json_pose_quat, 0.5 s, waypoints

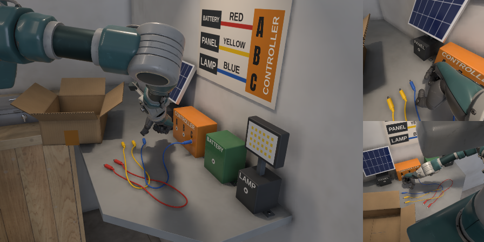R 492 4 964, -21 42 -88, 92 40 -3, 18, tips 17 24 106, 17 70 108, 6 43 74, -10 40 66, -21 39 59. Base. Camera 87 -869 1410, 48 79 -38, 86 -51 3
{"arm": {"position": [0.492, 0.004, 0.964], "rotation": [0.211, -0.536, -0.809, -0.122], "gripper": 0.018, "thumb": [0.017, 0.024, 0.106], "index": [0.017, 0.070, 0.108], "middle": [0.006, 0.043, 0.074], "ring": [-0.010, 0.040, 0.066], "little": [-0.021, 0.039, 0.059]}, "base": [0.000, 0.000, 0.000]}

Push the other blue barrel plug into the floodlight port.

{"arm": {"position": [0.485, 0.026, 0.938], "rotation": [0.221, -0.430, -0.867, -0.116], "thumb": [0.017, 0.024, 0.107], "index": [0.016, 0.070, 0.108], "middle": [0.006, 0.044, 0.074], "ring": [-0.010, 0.041, 0.066]}}
